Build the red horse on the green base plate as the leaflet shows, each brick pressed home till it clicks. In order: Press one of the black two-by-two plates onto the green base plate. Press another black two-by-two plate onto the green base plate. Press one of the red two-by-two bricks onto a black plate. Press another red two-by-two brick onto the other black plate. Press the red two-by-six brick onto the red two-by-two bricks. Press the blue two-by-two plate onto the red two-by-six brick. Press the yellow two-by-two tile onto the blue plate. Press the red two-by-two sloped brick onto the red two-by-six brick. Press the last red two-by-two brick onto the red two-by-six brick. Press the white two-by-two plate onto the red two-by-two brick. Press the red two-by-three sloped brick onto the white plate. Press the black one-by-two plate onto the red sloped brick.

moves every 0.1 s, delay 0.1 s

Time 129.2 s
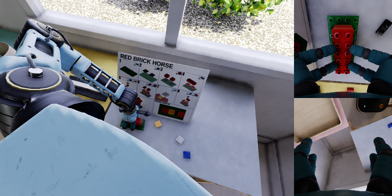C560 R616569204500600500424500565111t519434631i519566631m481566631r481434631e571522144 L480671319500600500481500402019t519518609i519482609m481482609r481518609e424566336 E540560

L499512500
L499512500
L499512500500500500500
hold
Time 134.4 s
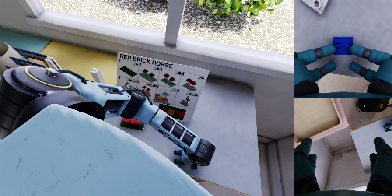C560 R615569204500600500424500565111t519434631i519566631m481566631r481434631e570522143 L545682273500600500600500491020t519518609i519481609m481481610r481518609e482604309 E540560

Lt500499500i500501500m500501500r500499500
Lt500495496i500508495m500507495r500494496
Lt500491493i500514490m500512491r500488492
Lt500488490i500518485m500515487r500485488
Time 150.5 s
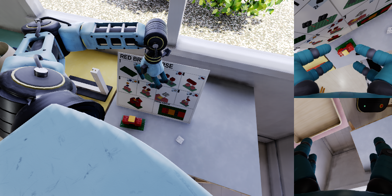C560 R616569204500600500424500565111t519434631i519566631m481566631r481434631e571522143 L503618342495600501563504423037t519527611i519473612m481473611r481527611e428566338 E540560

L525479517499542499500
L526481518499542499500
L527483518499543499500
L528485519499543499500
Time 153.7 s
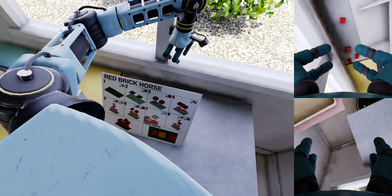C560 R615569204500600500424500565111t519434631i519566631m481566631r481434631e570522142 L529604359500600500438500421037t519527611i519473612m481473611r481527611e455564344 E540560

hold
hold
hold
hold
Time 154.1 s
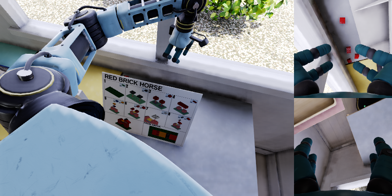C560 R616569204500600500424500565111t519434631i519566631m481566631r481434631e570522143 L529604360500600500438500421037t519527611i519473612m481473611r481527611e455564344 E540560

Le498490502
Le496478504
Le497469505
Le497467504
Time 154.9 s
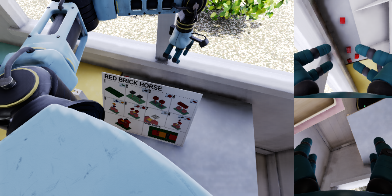C560 R616569204500600500424500565111t519434631i519566631m481566631r481434631e570522143 L529604359500600500438500421037t519527611i519473612m481473611r481527611e453549346 E540560

hold
hold
hold
hold
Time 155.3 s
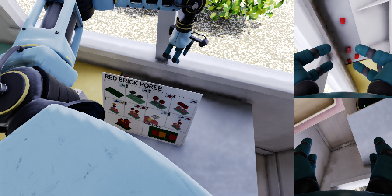C560 R616569204500600500424500565111t519434631i519566631m481566631r481434631e570522143 L529604360500600500438500421037t519527611i519473612m481473611r481527611e454540346 E540560

L498514498
L497529496e502509501
L497545495e503512501
L497553494
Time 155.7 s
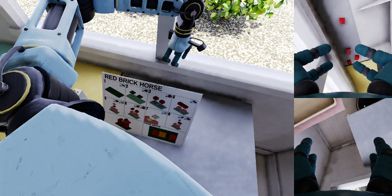C560 R616569204500600500424500565111t519434631i519566631m481566631r481434631e570522143 L528610359500600500438500421037t519527611i519473612m481473611r481527611e454542346 E540560

L497557494
L498559493
L498559493
L498559493
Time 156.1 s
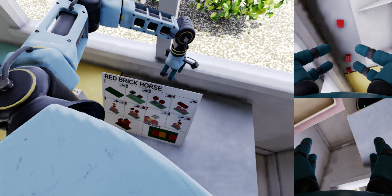C560 R616569204500600500424500565111t519434631i519566631m481566631r481434631e570522143 L528631357499600499438499421037t519527611i519473612m481473611r481527611e457548346 E540560

L498559494
L499559494
L500559495
L500556497
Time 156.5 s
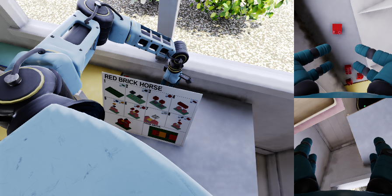C560 R616569204500600500424500565111t519434631i519566631m481566631r481434631e570522143 L528652355499600499438499421037t519527611i519473612m481473611r481527611e462558345 E540560

L502545504
L504532511
L504521513
L503515511
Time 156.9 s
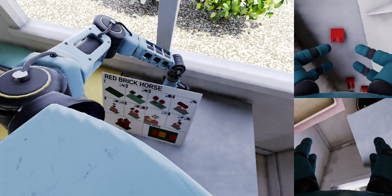C560 R616569204500600500424500565111t519434631i519566631m481566631r481434631e570522143 L529667357499600499438499421037t519527611i519473612m481473611r481527611e468567342 E540560

L501509507
hold
hold
hold
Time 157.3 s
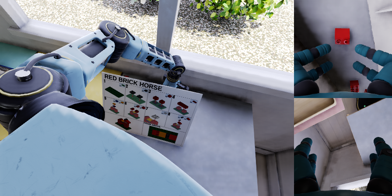C560 R615569204500600500424500565111t519434631i519566631m481566631r481434631e570522143 L530670359500600500438499421037t519527611i519473612m481473611r481527611e470571341 E540560

hold
L500506500
L500513500
L500517500
L499517500
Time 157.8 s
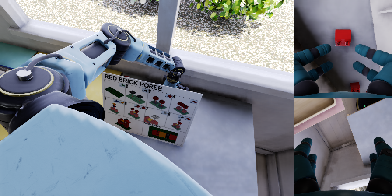C560 R616569204500600500424500565111t519434631i519566631m481566631r481434631e570522143 L530673359500600500438500421037t519527611i519473612m481473611r481527611e471572340 E540560

L499514500
L499512499
hold
L499503499
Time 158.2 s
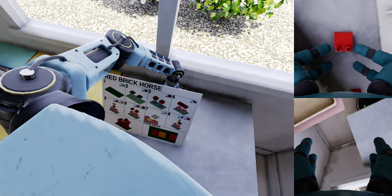C560 R615569204500600500424500565111t519434631i519566631m481566631r481434631e570522143 L530678359500600500438500421037t519527611i519473612m481473611r481527611e474576338 E540560

hold
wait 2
Lt500490498i500509498m500510498r500490498
hold
Li500508498
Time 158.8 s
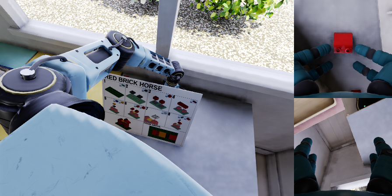C560 R616569204500600500424500565111t519434631i519566631m481566631r481434631e570522143 L530679359500600500438500421034t519525611i519474611m481474611r481525611e474576338 E540560

Lt500494499i500507499m500506499r500494499
Lt500499500i500502499m500501499r500499499
Lt500495496i500507495m500507495r500493495
Lt500491493i500514490m500512491r500488491
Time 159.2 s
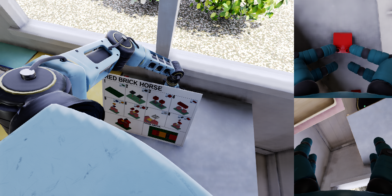C560 R616569204500600500424500565111t519434631i519566631m481566631r481434631e570522143 L530679359500600500438500421020t519517610i519481610m481484609r481516609e474576338 E540560

Lt500488491i500518486m500516488r500485488
Lm500511492r500489492
L499499500t500487491i500520485m500506497r500494497
Lm500504499r500495499
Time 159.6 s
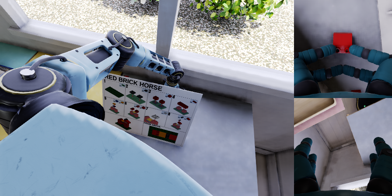C560 R616569204500600500424500565111t519434631i519566631m481566631r481434631e570522143 L530679359500600500438500421019t519517609i519481610m481494602r481506602e474576338 E540560

L499498500
L499494499
L498487498
L496478494e490481510
L493468488t500488492i500519486
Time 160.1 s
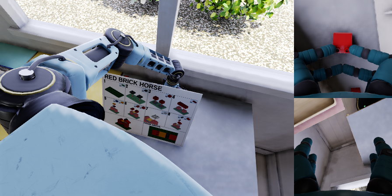C560 R615569204500600500424500565111t519434631i519566631m481566631r481434631e570522143 L530676359500600500438500421019t519517609i519481610m481494603r481505603e473575338 E540560

L490459484
L489450484
L491445490
L493442498i500518487m500504497r500497497
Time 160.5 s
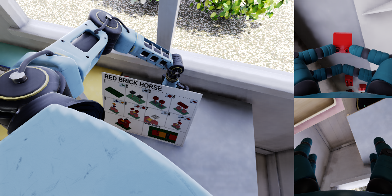C560 R615569204500600500424500565111t519434631i519566631m481566631r481434631e570522143 L527661354500600501438501421019t519517609i519481610m481494603r481505603e466565343 E540560

L496441506
L497441512
L498441513
L497442511500498501500
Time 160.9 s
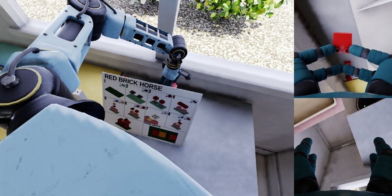C560 R616569204500600500424500565111t519434631i519566631m481566631r481434631e570522143 L526641356501600500438501421019t519517609i519481610m481494603r481506603e458554346 E540560

L496445506500490501500
L495452501500477501500e489478499
L494457495499467500500
L494461491499462500500
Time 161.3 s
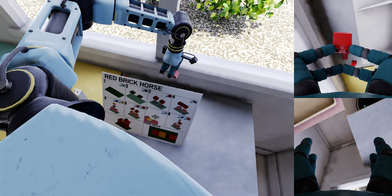C560 R616569204500600500424500565111t519434631i519566631m481566631r481434631e570522143 L525622358500600501452501412019t519517609i519481610m481494603r481506603e453547346 E540560

L492462487499465500500t500489493
L491461484500472501500
L490463481500482501500
L490466480500490501500
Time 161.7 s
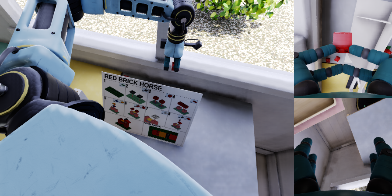C560 R616569204500600500424500565111t519434631i519566631m481566631r481434631e570522143 L522609353500600501489501401019t519517609i519481610m481494603r481506603e448541345 E540560

L492475483
L495486489
L498494496499500500500
L499498499
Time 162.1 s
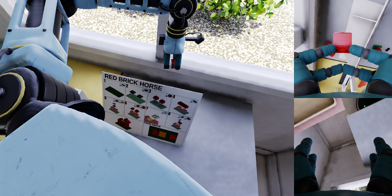C560 R616569204500600500424500565111t519434631i519566631m481566631r481434631e571522143 L520601348500600501495501400019t519517609i519481610m481494603r481506603e444538344 E540560

hold
hold
B496499500
B485496500
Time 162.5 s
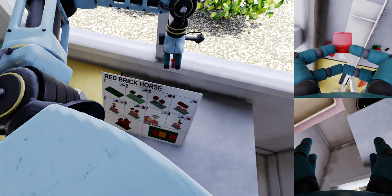C560 R616569204500600500424500565111t519434631i519566631m481566631r481434631e571522143 L520600348500600500495500400019t519517609i519481610m481494603r481506603e444538344 E540560

L498499498 B470493500
B457490500
B450488499
B448488499
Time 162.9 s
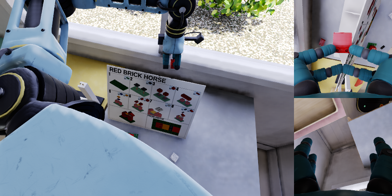C560 R615569203500600500424500565111t519434631i519566631m481566631r481434631e570522143 L519601347500600500495500400019t519517609i519481610m481494603r481506603e444538345 E540560

B453489500
B464492500
B480495500
hold
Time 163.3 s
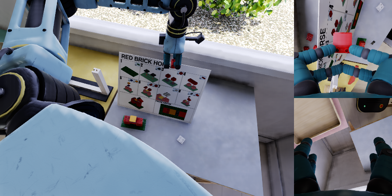C560 R616569205500600501424500565111t519434631i519566631m481566631r481434631e572522146 L521600349500600501495501400019t519517609i519481610m481494603r481506603e446538348 E540560

hold
hold
hold
hold
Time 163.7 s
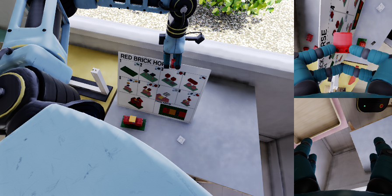C560 R616569204500600500424500565111t519434631i519566631m481566631r481434631e570522142 L520601348500600500495500400019t519517609i519481610m481494603r481506603e444538343 E540560

hold
Lt500489494i500519486r500497498
hold
hold
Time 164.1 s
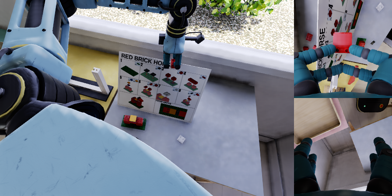C560 R616569204500600500424500565111t519434631i519566631m481566631r481434631e571522143 L520600348500600500495500400019t519517609i519481610m481494603r481506603e444538345 E540560

hold
Lt500489493i500517486m500503498
Li500517487m500502498r500498498
L498500498500498500500t500490494r500498499
